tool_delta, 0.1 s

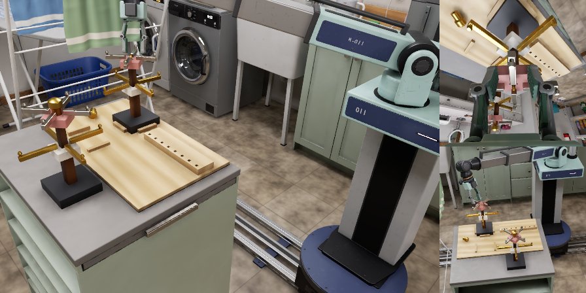R -248 388 1164, -1 95 -32, 100 0 -3, 42. Base. Camera 635, 2 53 85, 100 -4 0

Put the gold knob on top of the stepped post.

R496500490
